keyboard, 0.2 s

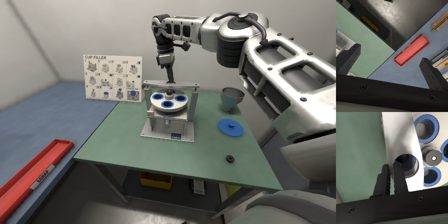R 16 226 510, 18 98 -3, -14 0 -99, 8. L -262 -17 77, 0 100 0, -93 0 -37, 110. Base. Head -22 40. Camera 458, 0 64 77, 100 0 0

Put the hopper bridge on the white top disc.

R> f11 x8
